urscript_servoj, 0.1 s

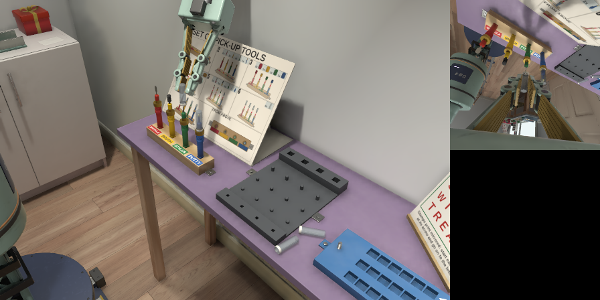R joints 13 41 104 -24 70 -22, 578 -255 210, -58 -25 -77, 41 -91 -1, 16. Torso joints 146. Camera 74 -961 637, 54 59 -59, 74 -67 1
servoj([0.2230, 0.7111, 1.8228, -0.4131, 1.2227, -0.3786])
rq_move(231)
set_torso([0.146])

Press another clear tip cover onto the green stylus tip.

servoj([0.2238, 0.7301, 1.8378, -0.4179, 1.1801, -0.3615])
rq_move(255)
